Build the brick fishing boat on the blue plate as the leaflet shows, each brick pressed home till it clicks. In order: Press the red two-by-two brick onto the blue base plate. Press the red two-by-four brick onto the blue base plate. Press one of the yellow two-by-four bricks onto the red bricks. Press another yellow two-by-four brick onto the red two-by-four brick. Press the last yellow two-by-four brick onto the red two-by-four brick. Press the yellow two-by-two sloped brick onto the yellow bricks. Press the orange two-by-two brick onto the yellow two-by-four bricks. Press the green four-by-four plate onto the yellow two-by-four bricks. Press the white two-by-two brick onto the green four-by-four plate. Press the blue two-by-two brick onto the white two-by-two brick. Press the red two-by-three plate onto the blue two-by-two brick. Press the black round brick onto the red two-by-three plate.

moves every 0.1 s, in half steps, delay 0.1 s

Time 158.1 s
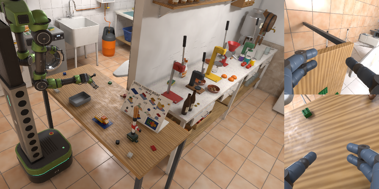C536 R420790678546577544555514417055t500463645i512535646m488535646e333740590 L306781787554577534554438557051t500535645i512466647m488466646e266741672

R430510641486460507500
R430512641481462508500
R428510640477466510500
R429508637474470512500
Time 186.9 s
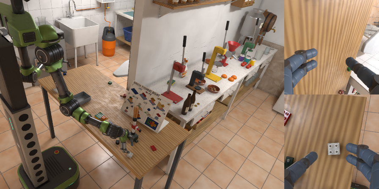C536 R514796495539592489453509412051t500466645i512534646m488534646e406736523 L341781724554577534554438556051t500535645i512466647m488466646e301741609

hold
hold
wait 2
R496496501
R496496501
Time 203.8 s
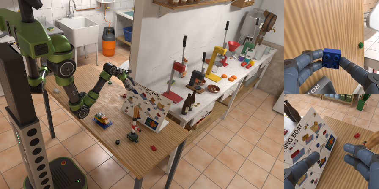C536 R511719575570570487480502402043t500470645i512530646m488530646e425738518 L358778686552575540570435530025t500520644i512478646m488478647e332741573

B495439500
B494436500
B494434500
B494433500
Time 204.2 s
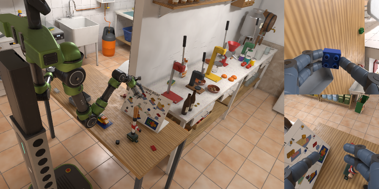C536 R529719554570570487480502402043t500470645i512530646m488530646e443738497 L375779666552575540570435530025t500520644i512478646m488478647e349741553

B494431500
B494430500
B495429500
B494428500
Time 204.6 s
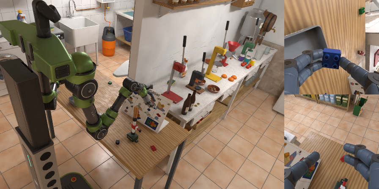C536 R546719534570570487480502402043t500470645i512530646m488530646e462738474 L393778645552575540570435530025t500520644i512478646m488478647e369741530

B494428500
B494428500
B494429500
B494429500
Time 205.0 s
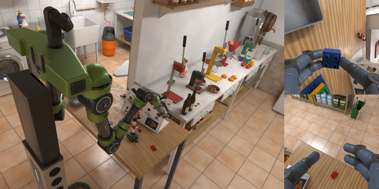C536 R570719507570570487480502402043t500470645i512530646m488530646e483738450 L416778618552575540570435530025t500520644i512478646m488478647e390741506

B494430500
B494431500
B494432500
B494433500
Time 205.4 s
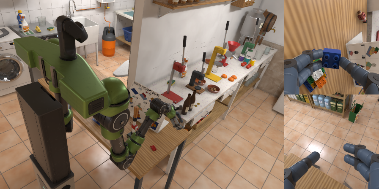C536 R590719483570570487480502402043t500470645i512530646m488530646e504738426 L437778594552575540570435530025t500520644i512478646m488478647e410741482

B495436500
B495438500
Lt500472487i500529487 B495441500
B495443501
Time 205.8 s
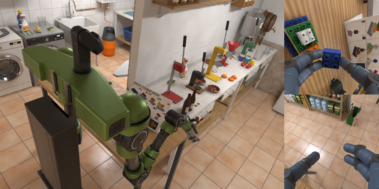C536 R609719461570570487480502402043t500470645i512530646m488530646e522738404 L455778572552575540570435530025t500520644i512478646m488478647e429741460

B496446500
B496449500
B496453500
B496457500
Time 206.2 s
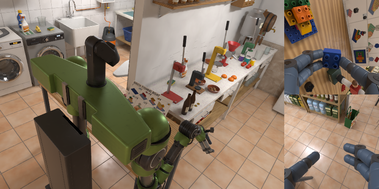C536 R625719443570570487480502402043t500470645i512530646m488530646e538738386 L471778554552575540570435530025t500520644i512479646m488478646e445741442

B496460500
B497464500
B497468500
B498473500
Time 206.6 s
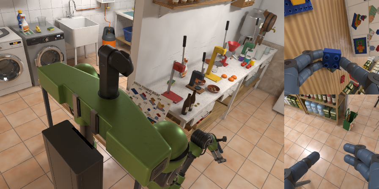C536 R636719429570570487480502402043t500470645i512530646m488530646e550738373 L483778540552575540570435530025t500521644i512479646m488478646e456741428

B498477500
B498481500
B499485500
B499490500
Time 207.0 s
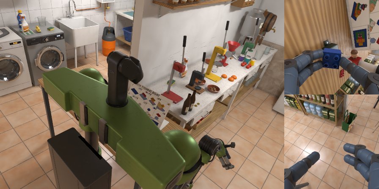C536 R643719421570570487480502402043t500470645i512530646m488530646e557738364 L490778532552575540570436530025t500521644i512479646m488478646e463741420

B499495500
hold
hold
hold
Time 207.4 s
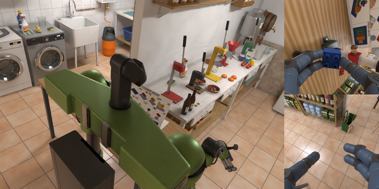C536 R645719419570570487480502402043t500470645i512530646m488530646e558738362 L491778530552575540570435530025t500521644i512479646m488478646e465741418

hold
hold
hold
L480500522499496504500
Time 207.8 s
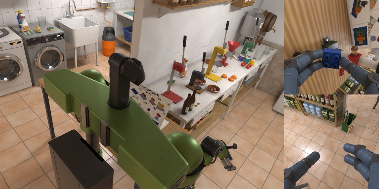C536 R645719419570570487480502402043t500470645i512530646m488530646e558738362 L491778531552575540570435530025t500521644i512479646m488478646e465741418

L456504551498490506500
L428508587496484509500
L410510607489476510500
L398508620484472512500
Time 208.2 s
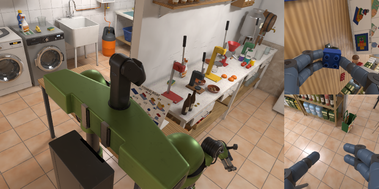C536 R645719419570570487480502402043t500470645i512530646m488530646e558738362 L485779537548577542570438534025t500521644i512479646m488478646e464741424

L394508623479470515500
L392506623476472523500
L394506623470474529500
L400506623457474536500t500472488m500529486
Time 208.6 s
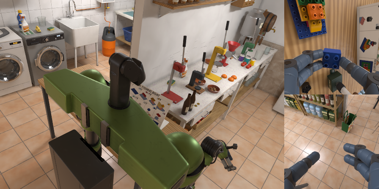C536 R645719419570570487480502402043t500470645i512530646m488530646e558738362 L470781556537584540568446549025t500521644i512479646m488478646e458739444

L412506618446476540500
L434504596440476540500
L453504568442478539500
L472514536457482530500t500470486i500527487m500527487
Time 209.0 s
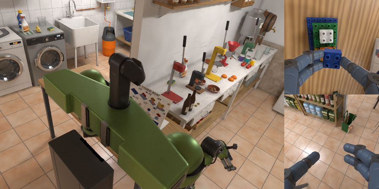C536 R644719419570570487480502402043t500470645i512530646m488530646e558738362 L452784578512598516567481571025t500522645i512480646m488480646e453726473

L484522512476488521500
L492524500489494512500
L497516495
L499508498
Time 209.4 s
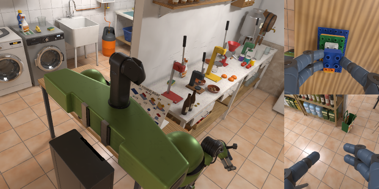C536 R645719420570570487480502402043t500470645i512530646m488530646e558738362 L448787583498600497562504578025t500522645i512480646m488480645e453715487

hold
hold
hold
hold
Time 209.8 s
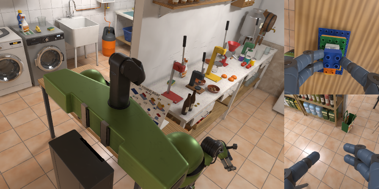C536 R644719419570570487480502402043t500470645i512530646m488530646e558738362 L447789583496600496562506578025t500522645i512480646m488480645e453714488

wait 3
L499498496
L499496496
hold
hold
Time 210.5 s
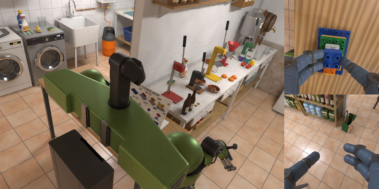C536 R645719419570570487480502402043t500470645i512530646m488530646e558738362 L447789583496600496562506578025t500522645i512480646m488480645e453715487

hold
L498504491507502498500
L497512489511502497500
L497512489
L497506495
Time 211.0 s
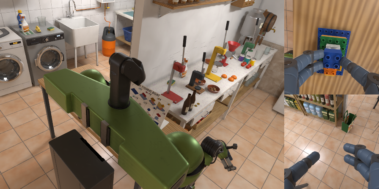C536 R645719419570570487480502402043t500470645i512530646m488530646e558738362 L447791582497600499563502578025t500522645i512480646m488480645e453717485

L499502498502500499500
L501500498
L501502498
L501506496
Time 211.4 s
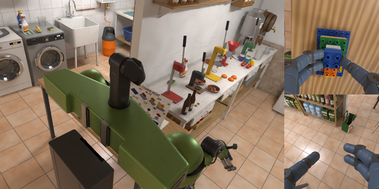C536 R645719419570570487480502402043t500470645i512530646m488530646e558738362 L447791582498600501563500578025t500522645i512480646m488480645e452718484

L501514496
L499520496
L499526496
L499528496t500469486m500526489
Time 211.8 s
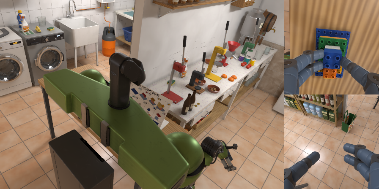C536 R645719419570570487480502402043t500470645i512530646m488530646e558738362 L447793582498600501563500578025t500522645i512480645m488480645e452717485

L499526496
L499522496t500467483i500525491m500525491
L499514496
L499508496
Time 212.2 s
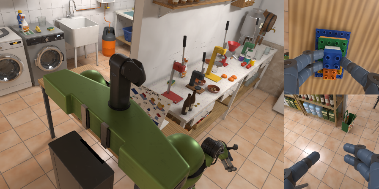C536 R645719418570570487480502402043t500470645i512530646m488530646e558738362 L447794582498600502563500578025t500521645i512480645m488480645e452716486

L500502494
L500498494
hold
hold
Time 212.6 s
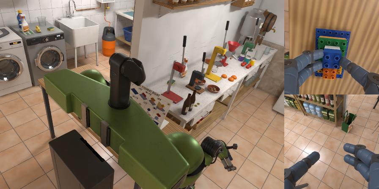C536 R645719420570570487480502402043t500470645i512530646m488530646e558738362 L447793582498600501563501578025t500521644i512479646m488479646e452717485

hold
L499498496t500475489i500520493m500520493
L501498496t500491497i500507498m500507498
Lt500501500i500499500m500499500
L501492496t500502500i500498500m500498500
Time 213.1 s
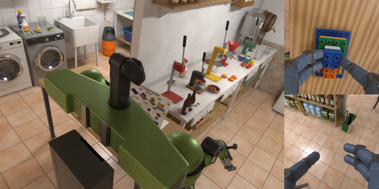C536 R645719419570570487480502402043t500470645i512530646m488530646e558738362 L447793582498600501563501578026t500522645i512479646m488479646e452717485

L505470497502502501500t500503500i500497500m500497500
L515444500505502503500t500503500i500496500m500496500
L549424511519506515500t500506500i500494500m500494500
L586420520533510525500
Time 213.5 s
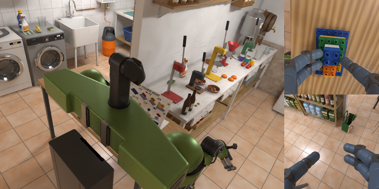C536 R644719420570570487480502402043t500470645i512530646m488530646e558738362 L448790582498600502563500577033t500525645i512476646m488475646e453718483

L618422522542514530500
L631422520544516528500
L638422511542516521500
L637424505538518514500
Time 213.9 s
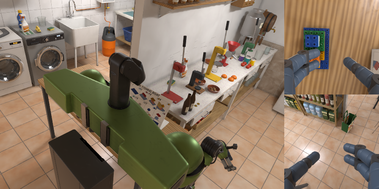C536 R645719419570570487480502402043t500470645i512530646m488530646e558738362 L464777586484596523569495572042t500530645i512471646m488471646e463726474

L637426496533518509500
L637428488528518503500
L640432479525518500500
L639436472521518497500
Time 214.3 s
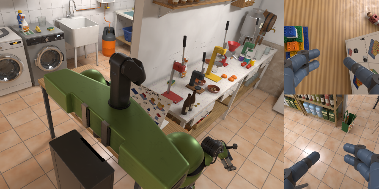C536 R645719419570570487480502402043t500470645i512530646m488530646e558738362 L485765588480589541576487564043t500530645i512471646m488471646e471730467

L640444464516518494500
L642450456512518493500
L640458448511520490500
L638466439507520489500
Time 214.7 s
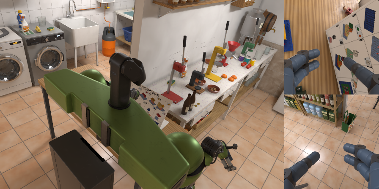C536 R645719419570570487480502402043t500470645i512530646m488530646e558738362 L512754582488583554582478553043t500530645i512471646m488471646e477731463

L633480427504520486500
L629492416500518485500
L621508408497518487500
L613522399493518486500
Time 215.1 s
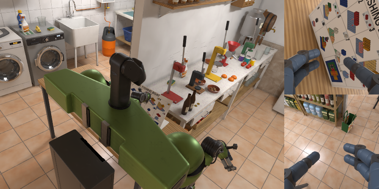C536 R645719419570570487480502402043t500470645i512530646m488530646e558738362 L535750571500582557586471542043t500530645i512471646m488471646e482733457

L600538392489516487500
L587552386485514488500
L571566384480512489500
L557576383478512490500
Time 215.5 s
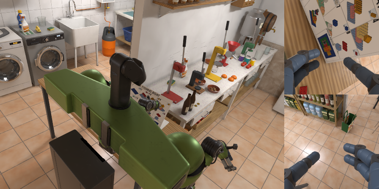C536 R645719419570570487480502402043t500470645i512530646m488530646e558738362 L551755556510584553587467537043t500530645i512471646m488471646e483735450

L539586382473510493500
L524594382468506496500
L509600387463504499500
L497604394463502501500
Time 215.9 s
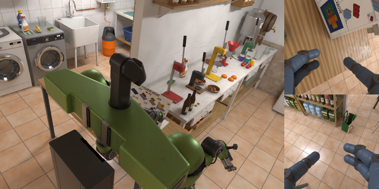C536 R645719419570570487480502402043t500470645i512530646m488530646e558738362 L561770534517591539588468536043t500530645i512471646m488471646e480738441

L491602409467500502500
L486598428470500503500
L489584454481500503500
L491570471487500503500
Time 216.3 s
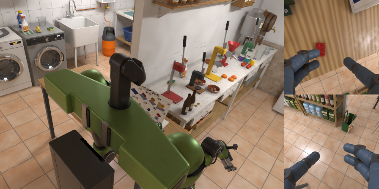C536 R645719419570570487480502402043t500470645i512530646m488530646e558738362 L561788517516597520588477541043t500530645i512471646m488471646e476739436

L495544486
hold
hold
hold
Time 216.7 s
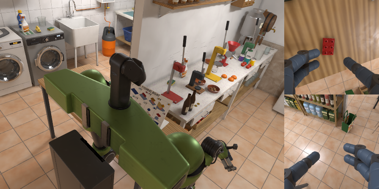C536 R645719419570570487480502402043t500470645i512530646m488530646e558738362 L560797514515598514588480542043t500530645i512471646m488471646e476739436

hold
hold
hold
L499498502
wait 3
